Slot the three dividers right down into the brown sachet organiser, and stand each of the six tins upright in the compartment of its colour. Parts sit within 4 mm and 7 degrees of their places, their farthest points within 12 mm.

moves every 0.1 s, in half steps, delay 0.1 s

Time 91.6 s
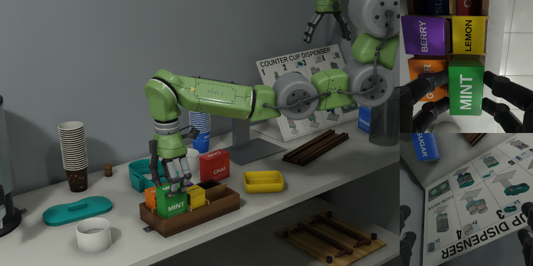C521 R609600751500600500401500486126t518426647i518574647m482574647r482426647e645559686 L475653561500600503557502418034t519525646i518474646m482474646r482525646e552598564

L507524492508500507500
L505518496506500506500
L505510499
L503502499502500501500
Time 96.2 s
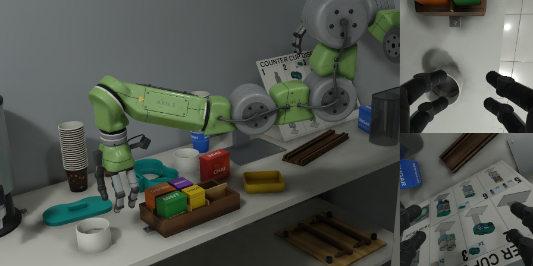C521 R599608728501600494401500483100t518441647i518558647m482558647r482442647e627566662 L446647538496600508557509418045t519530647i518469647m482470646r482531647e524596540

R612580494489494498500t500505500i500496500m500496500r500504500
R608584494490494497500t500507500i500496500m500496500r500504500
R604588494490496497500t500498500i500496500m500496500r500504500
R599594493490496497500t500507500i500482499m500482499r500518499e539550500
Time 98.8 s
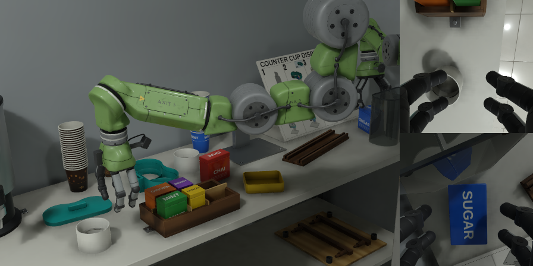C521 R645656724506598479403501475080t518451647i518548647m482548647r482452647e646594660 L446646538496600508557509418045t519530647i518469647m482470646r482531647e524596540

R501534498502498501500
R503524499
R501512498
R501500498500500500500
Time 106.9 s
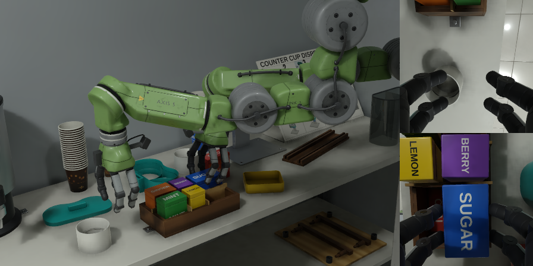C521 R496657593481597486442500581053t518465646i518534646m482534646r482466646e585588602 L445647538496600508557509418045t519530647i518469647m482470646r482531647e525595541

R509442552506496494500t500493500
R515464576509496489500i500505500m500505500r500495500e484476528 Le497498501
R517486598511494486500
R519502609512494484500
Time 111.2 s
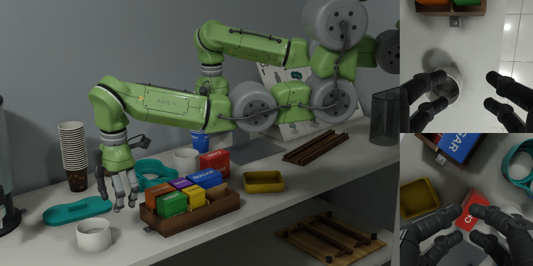C521 R503633619500600500401500515003t518490646i518509646m482509647r482489646e580580610 L445647538496600508557509418045t519530647i518469647m482470646r482531647e525594541

R504492454500420500500t500505500i500495500m500495500r500504500
R504492454500420500500r500505500
R504496454500418500500t500510495i500485493m500486493r500514493
R503498455500418500500t500505498i500492497m500493497r500507497
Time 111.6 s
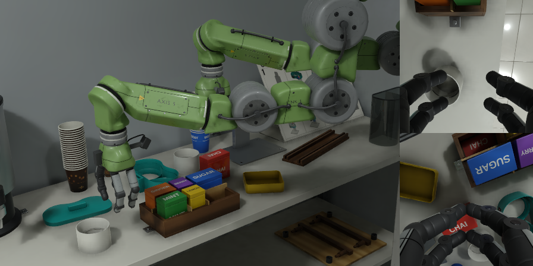C521 R503632610500600500409500459000t518494647i518507647m482506647r482493647e580582605 L446646538496600508557509418045t519530647i518469647m482470646r482531647e525594541

R504498454500418500500
R504498454500420500500
R504498454500420500500t500504498i500494497m500495498r500505498
R503498455500420500500
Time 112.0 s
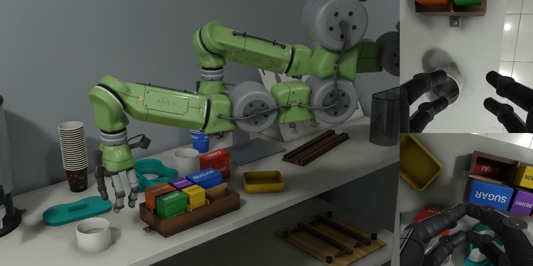C521 R503632600500600500447500415000t518494647i518506647m482505647r482493646e579583601 L446647538496600508557509418045t519530647i518469647m482470646r482531647e525594541

R502498453500418500500
R503500455500420500500
R504502454500420500500t500503498
R503504455500420500500i500495498r500504498
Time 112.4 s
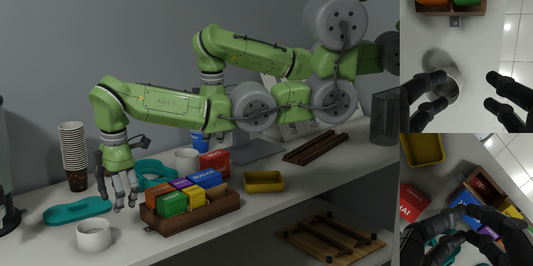C521 R503632591500600500502500400000t518494647i518506647m482505647r482493647e579585596 L446647538496600508557509418045t519530647i518469647m482470646r482531647e525594541

R504508458500426500500
R505514464500434500500
R503514472500450500500m500496498
R503510483500468500500
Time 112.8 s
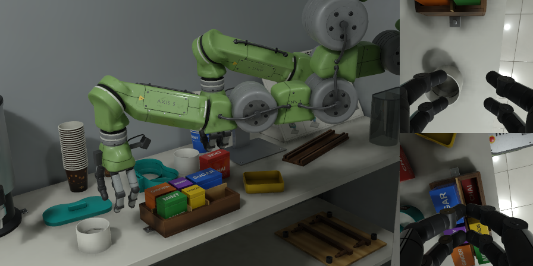C521 R503634583500600500550500413000t518494646i518506647m482505647r482493646e578586593 L446647538496600508557509418045t519530647i518469647m482470646r482531647e525594541

R503504490500484500500
Re497508498 Le496498500
hold
Rm500496498
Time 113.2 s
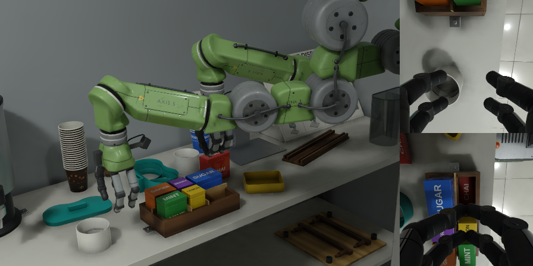C521 R503636581500600500559500419000t518494646i518506647m482506647r482493646e578588592 L446647538496600508557509418045t519530647i518469647m482470646r482531647e525594541

R502496504t500502499i500496498r500503498
R504500514t500492500i500506500m500507500r500494500
R503504530t500475502i500525502m500525502r500476502
R503510558499498502500t500465500i500532501m500532501r500467501
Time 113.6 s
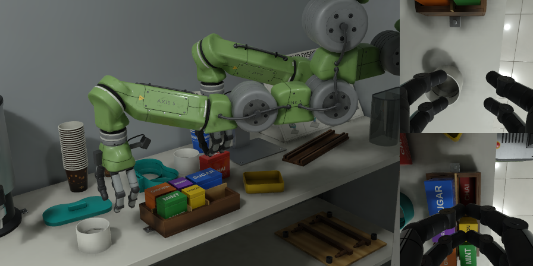C521 R503636583500600500559500419002t518490646i518508646m482508646r482491646e578588593 L446647538496600508557509418045t519530647i518469647m482470646r482531647e525594541

R503516585499496502500i500533500m500532500r500469500
R504522604500496500500t500484498i500520498
R503524613500494500500
R503528613500494500500i500503499r500497499
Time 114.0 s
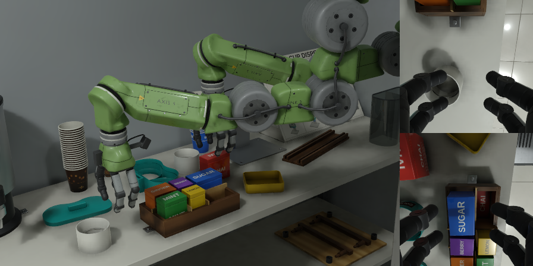C521 R503640601500600500561500421068t518457646i518542647m482541647r482458647e579592603 L446646538496600508557509418045t519530647i518469647m482470646r482531647e525594541

R504532611500496500500
R502532603502496501500t500501501m500500499r500501500
R503532590502496501500t500501500
R503524567i500499500m500499500
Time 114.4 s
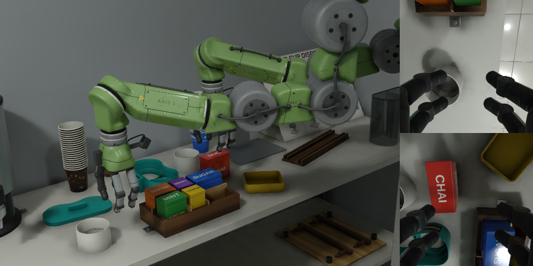C521 R503647623500600499564499423071t518456647i518543647m482543647r482457646e579593614 L446647538496600508557509418045t519530647i518469647m482470646r482531647e525594541

R505516542499498502500t500501500
R502506520
R504500505502500501500
R503496499
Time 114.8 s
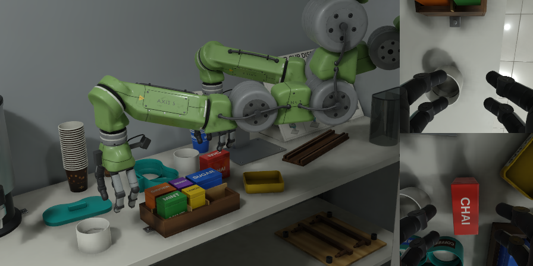C521 R503650631500600499565499424069t518458647i518543647m482543647r482457647e579593617 L446647538496600508557509418045t519530647i518469647m482470646r482531647e525594541

R504498498
R503500499t500503500i500497500m500497500r500503500
R504516498t500505500i500495500m500495500r500505500
R504532498t500505500i500495500
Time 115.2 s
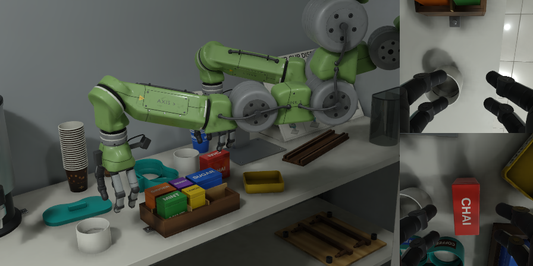C521 R503650631500600500565500424066t518459647i518542647m482542647r482458647e579593616 L446647538496600508557509418045t519530647i518469647m482470646r482531647e525594541

R504542498t500505500i500495500m500495500r500505500
R503540499t500505500i500495500m500495500r500505500
R504530500t500505500i500495500m500495500r500505500
R503514499502500501500t500505500i500495500m500495500r500505500
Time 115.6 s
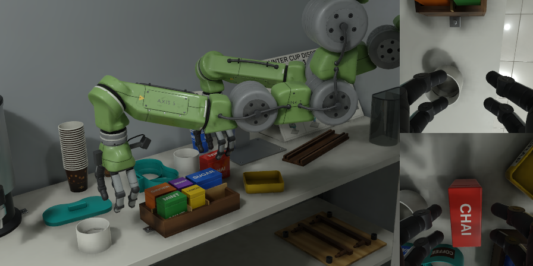C521 R503659631500600499565500424054t518465647i518536647m482536647r482464647e579595616 L445647538496600508557509418045t519530647i518469647m482470646r482531647e525594541

R503504499t500505500i500495500m500495500r500505500
R503500499t500505500i500495500m500495500r500505500
Rt500505500i500495500m500495500r500505500
Rt500505500i500495500m500495500r500505500
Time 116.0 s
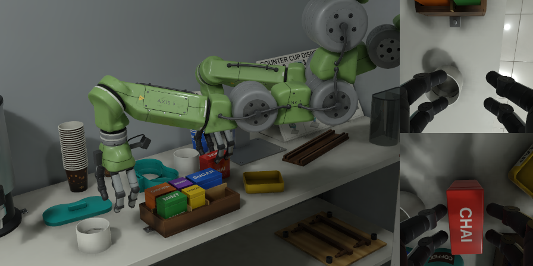C521 R503660631500600500565500424043t518471647i518530647m482530647r482470647e579595616 L446646538496600508557509418045t519530647i518469647m482470646r482531647e525594541

Rt500505500i500495500m500494500r500505500
Rt500501500i500499500m500494500r500505500
R505496499t500502499i500498499m500498499r500502499
R505482499t500511496i500484495m500485495r500515495
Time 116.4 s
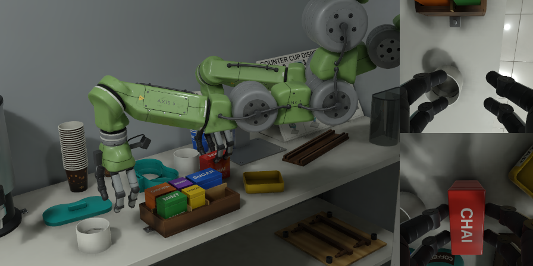C521 R503660631500600500565500424039t518473647i518528647m482527647r482473647e579595616 L446647538496600508557509418045t519530647i518469647m482470646r482531647e525594541

R503462499t500521492i500471489m500472489r500528489
R501430498500502500500t500527489i500463484m500463483r500536484
R503408495500506500500t500526490m500464484
R503400488500520500500t500525490
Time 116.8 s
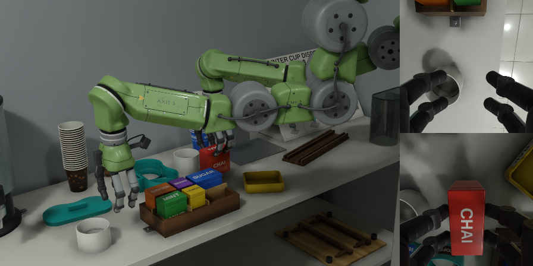C521 R503651631500600500564500423034t518476646i518526646m482526646r482475646e579593616 L445647538496600508557509418045t519530647i518469647m482470646r482531647e525594541

R503412479498538499500r500534485
R505438468498558499500e492472486
R505462461500572500500e495482481 Le496506500
R503480455500580500500e496488479
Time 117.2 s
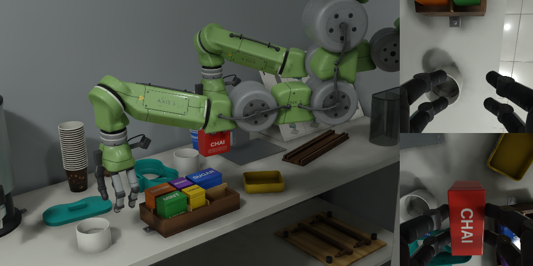C521 R503635626500600500537500407034t518476646i518526646m482526646r482475646e578588613 L446646538496600508557509418045t519530647i518469647m482470646r482531647e525594541

R504490454498584499500
R504494454498586499500
R503494455500586500500
R503492455500584500500
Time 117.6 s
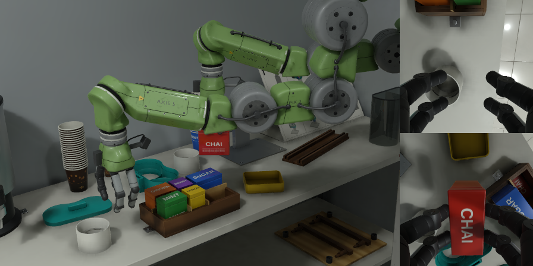C521 R503633616500600500478500402034t518476646i518526646m482526646r482475646e579585609 L445647538496600508557509418045t519530647i518469647m482470646r482531647e525595541

R504492454500584500500
R502494453500584500500
R503496455498584499500
R504496454497584501500e500488481
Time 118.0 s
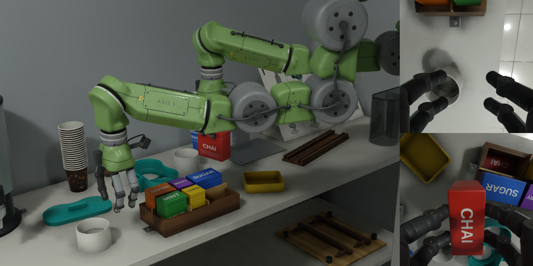C521 R503633607500600501427501431034t518476646i518526646m482526646r482475646e579582604 L446647538496600508557509418045t519530647i518469647m482470646r482531647e525595541

R505496456500586500500e499492478
R504498454500584500500
R503496455500584500500
R504498454500584500500
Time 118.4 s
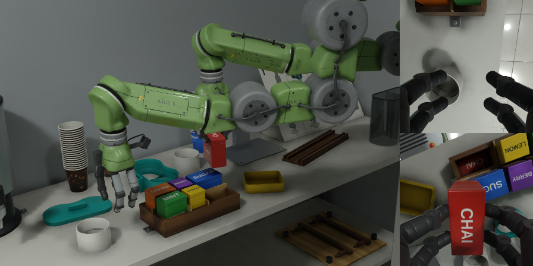C521 R503632598500600500401500485034t518476646i518526646m482526646r482475646e579579600 L445646538496600508557509418045t519530647i518469647m482470646r482531647e525594541

R503498455499586502500
R504500454499586502500
R505504456500584500500e498490480
R504508458500576500500e494502478
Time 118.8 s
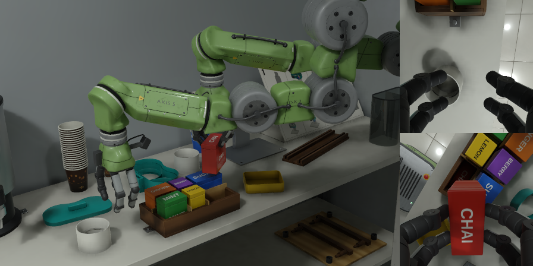C521 R503633588500600500410500545034t518476646i518526646m482526646r482475646e580576595 L445647538496600508557509418045t519530647i518469647m482470646r482531647e525595541

R503512463500568500500e497502482
R503510472500552500500e496498486
R503508483500534500500
R504506493499516502500
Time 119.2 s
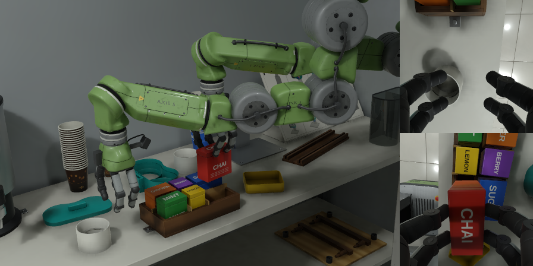C521 R503636582501600500438500578034t518476646i518526646m482526646r482475646e579576592 L445647538496600508557509418045t519530647i518469647m482470646r482531647e525595541

R504500498
hold
R503496499500500500500
hold
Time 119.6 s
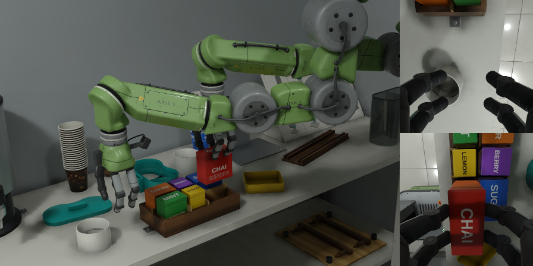C521 R503636581500600499441500581034t518476646i518526646m482526646r482475646e579577592 L446646538496600508557509418045t519530647i518469647m482470646r482531647e525595541

hold
R504512498503498499500
R505526499503496499500
R505546499
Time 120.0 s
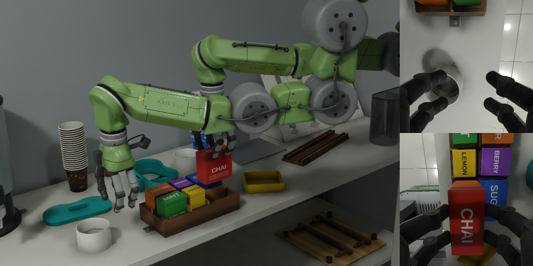C521 R503638581501600501441500581034t518476646i518526646m482526646r482475646e579578592 L446647538496600508557509418045t519530647i518469647m482470646r482531647e525595541

R504558500
R504562500
R503550499
R503526499
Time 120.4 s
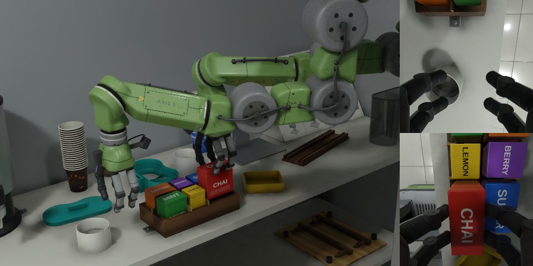C521 R503650581501600501440500580034t518476646i518526646m482526646r482475646e579583592 L445647538496600508557509418045t519530647i518469647m482470646r482531647e525595541

R503508499
hold
R504498500
R504498500
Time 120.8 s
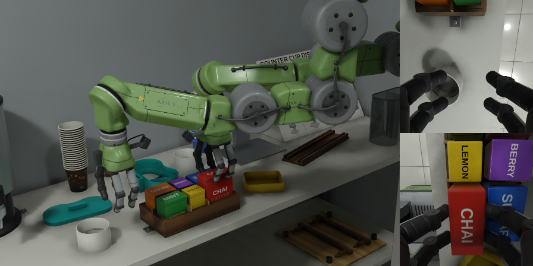C521 R503652581501600501440500580034t518476646i518526646m482526646r482475646e579583592 L446647538496600508557509418045t519530647i518469647m482470646r482531647e525595541

R505504499503500502500
R506512497507500504500
R509518493509500505500
R506520494508500507500
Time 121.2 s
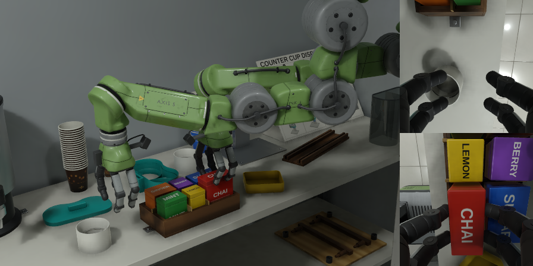C521 R503655580499600505440496580034t518476646i518526646m482526646r482475646e580586591 L445647538496600508557509418045t519530647i518469647m482470646r482531647e525595541

R506518494506500506500
R505512499
hold
hold
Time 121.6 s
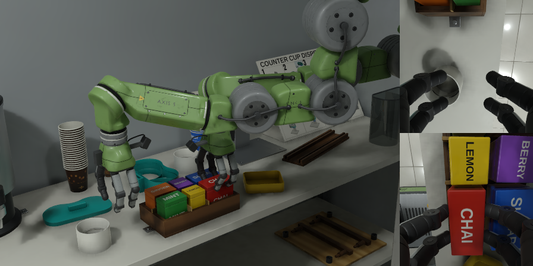C521 R503657580496600507440492580034t518476646i518526646m482526646r482475646e582588590 L446646538496600508557509418045t519530647i518469647m482470646r482531647e525595541

R504502500t500519493i500472490m500472489r500527490
R504500500t500507499i500490498m500490498r500510498
R505500499t500499500i500501500m500501500r500499500
R505496499t500499500i500501500r500499500
R504484500t500499500i500502500m500502500r500499500
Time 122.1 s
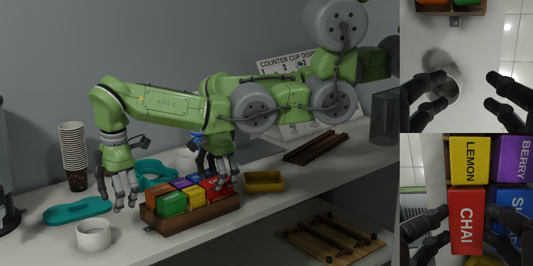C521 R504657579496600507440492580038t518474647i518528646m482527647r482473647e582588590 L445647538496600508557509418045t519530647i518469647m482470646r482531647e525595541

R505466503t500498500i500502500m500502500r500499500
R516434505t500497500i500502500m500502500r500498500
R531412507m500502500r500497500e523486504
R546402509t500498500m500502500
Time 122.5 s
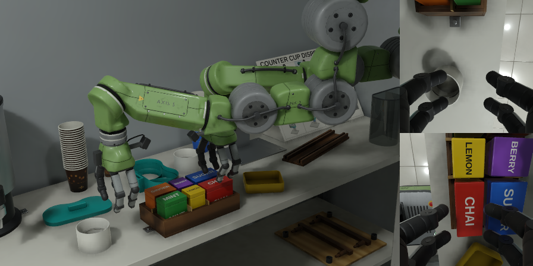C521 R506646580496600507440492580043t518471647i518530646m482530647r482471647e585586590 L445647538496600508557509418045t519530647i518469647m482470646r482531647e525595541

R555408509t500498500
R549430508r500499500
R535454507
R519480504
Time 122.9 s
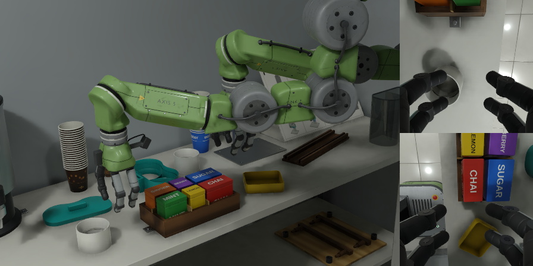C521 R515631582495600507440491580045t518469647i518531646m482531647r482470647e593583592 L446646538496600508557509418045t519530647i518469647m482470646r482531647e525594541

hold
hold
R503498499
hold
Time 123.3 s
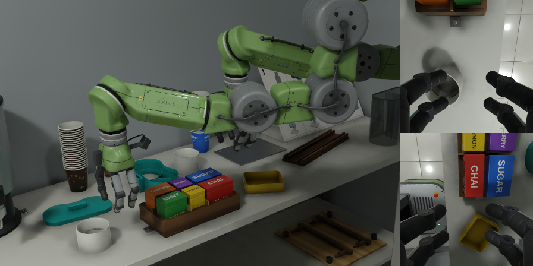C521 R515630582496600507440492580045t518469647i518531646m482531647r482470647e593582592 L445647538496600508557509418045t519530647i518469647m482470646r482531647e525594541

hold
hold
hold
hold
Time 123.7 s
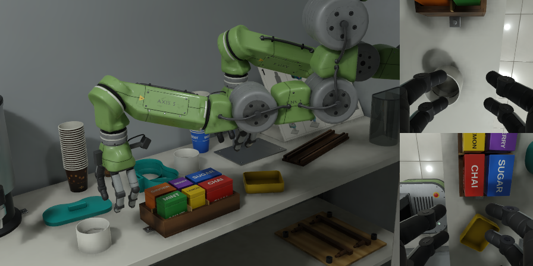C521 R516630582496600507440492580045t518469647i518531646m482531647r482470647e593582592 L446646538496600508557509418045t519530647i518469647m482470646r482531647e525594541

hold
hold
hold
hold
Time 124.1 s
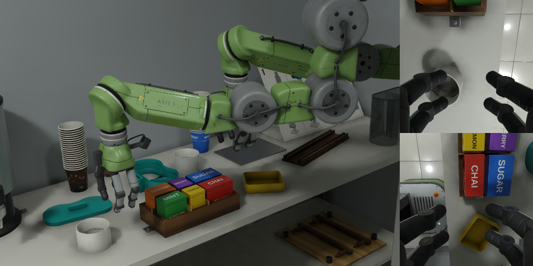C521 R516630582496600507440492580045t518469647i518531646m482531647r482470647e593582592 L445647538496600508557509418045t519530647i518469647m482470646r482531647e525594541

done
